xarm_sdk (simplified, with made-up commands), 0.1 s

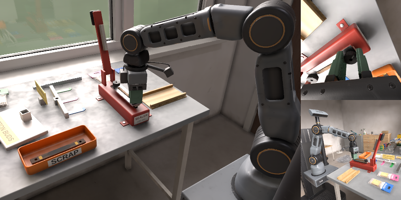R 438 197 86, 0 0 -100, -91 41 0, 24. Camera -149 563 504, 69 -50 -53, -56 -83 5
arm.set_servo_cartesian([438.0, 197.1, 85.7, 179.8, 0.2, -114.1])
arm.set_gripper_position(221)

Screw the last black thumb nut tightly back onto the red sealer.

arm.set_servo_cartesian([438.2, 195.9, 85.7, 179.8, -0.3, -138.6])
arm.set_gripper_position(312)
